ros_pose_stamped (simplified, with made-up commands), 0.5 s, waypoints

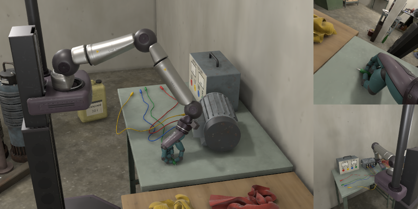R 452 -326 -4, 5 -29 -96, -100 -5 -4, 0, tips 17 35 106, 19 55 108, 6 44 67, -10 40 59, -21 40 53. Base. Camera 140 -1697 1010, 16 87 -46, 98 -19 -2
pose: {position: {x: 0.4524, y: -0.3265, z: -0.0042}, orientation: {x: 0.713, y: -0.685, z: 0.119, w: 0.089}}
gripper: {position: 0.0000}
thumb: {thumb_x: 0.0174, thumb_y: 0.0353, thumb_z: 0.1057}
index: {index_x: 0.0189, index_y: 0.0545, index_z: 0.1077}
middle: {middle_x: 0.0060, middle_y: 0.0439, middle_z: 0.0666}
ring: {ring_x: -0.0095, ring_y: 0.0401, ring_z: 0.0590}
little: {little_x: -0.0210, little_y: 0.0396, little_z: 0.0531}
base: {forward: 0.0000, left: 0.0000, turn_left: 0.000}

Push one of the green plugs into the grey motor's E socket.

pose: {position: {x: 0.4533, y: -0.3194, z: 0.0255}, orientation: {x: 0.739, y: -0.659, z: 0.121, w: 0.071}}
thumb: {thumb_x: 0.0199, thumb_y: 0.0534, thumb_z: 0.0953}
index: {index_x: 0.0232, index_y: 0.0356, index_z: 0.0948}
middle: {middle_x: 0.0060, middle_y: 0.0449, middle_z: 0.0626}
ring: {ring_x: -0.0105, ring_y: 0.0413, ring_z: 0.0562}
little: {little_x: -0.0213, little_y: 0.0414, little_z: 0.0503}
base: {forward: -0.0001, left: 0.0000, turn_left: 0.000}
